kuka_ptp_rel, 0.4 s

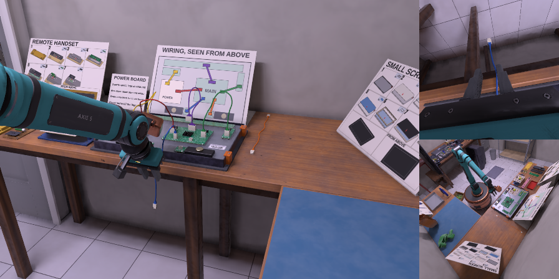R joints -3 -8 129 4 34 -8, 615 39 797, 44 6 -90, -14 99 0, 28. Base. Camera -105 -508 1347, 81 40 -44, 44 -90 -1

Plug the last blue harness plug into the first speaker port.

PTP_REL {A1 -1.35, A2 -0.68, A3 10.05, A4 -0.33, A5 -24.37, A6 3.44}
